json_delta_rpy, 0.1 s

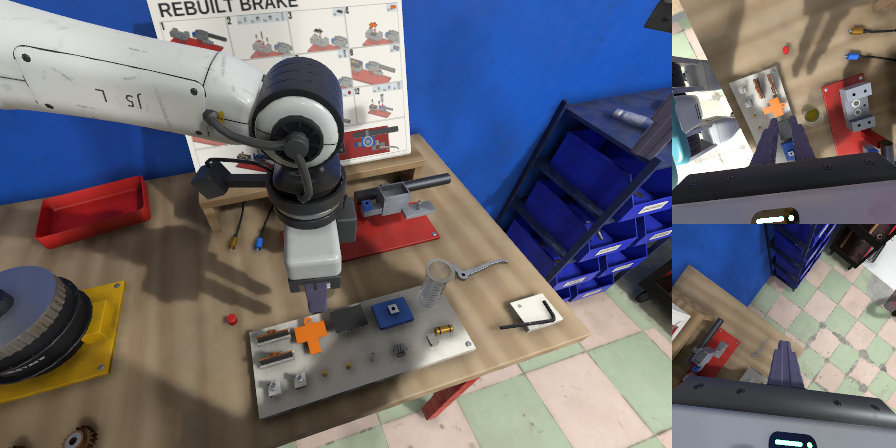R 448 -347 285, 18 -18 -97, -71 -70 0, 0. L 362 26 108, 1 0 -100, 99 11 1, 22. Base. Head 0 48. Camera 149 0 482, 67 0 -74, 0 -100 0

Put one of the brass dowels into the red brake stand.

{"left": {"position": {"x": -21.1, "y": -2.4, "z": -12.1}, "rotation": {"roll": 0.1, "pitch": -0.1, "yaw": -1.2}}}
